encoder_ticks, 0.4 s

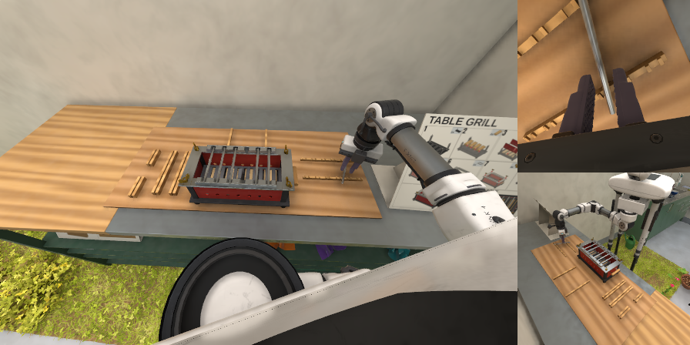R joints 106 94 -87 99 -86 92 -147, 526 -436 50, 0 0 -100, -65 -76 0, 20. Torso joints 613. Base. Head -16 53. Camera 242 -21 536, 58 -17 -80, -28 -96 0
3255,3113,1055,3170,1068,3098,378,20,613,0,0,2048,1865,2649

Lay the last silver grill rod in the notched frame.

3252,3096,1035,3168,1047,3078,378,20,613,0,0,2048,1867,2648
